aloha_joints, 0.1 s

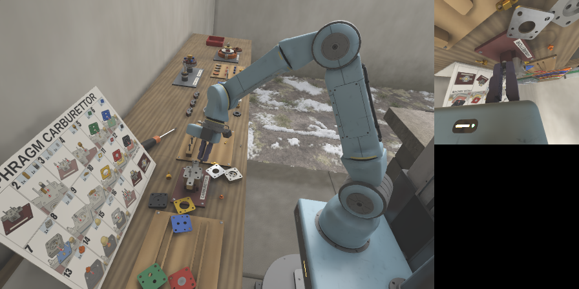R joints 32 26 16 110 16 57 -124, 527 -68 66, 17 47 -87, -94 35 1, 7. Torso joints 431. Camera 453 536 579, 5 -80 -60, -99 -12 8
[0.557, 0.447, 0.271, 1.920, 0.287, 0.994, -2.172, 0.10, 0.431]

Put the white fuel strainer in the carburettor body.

[0.560, 0.416, 0.274, 1.885, 0.240, 1.072, -2.168, 0.10, 0.431]
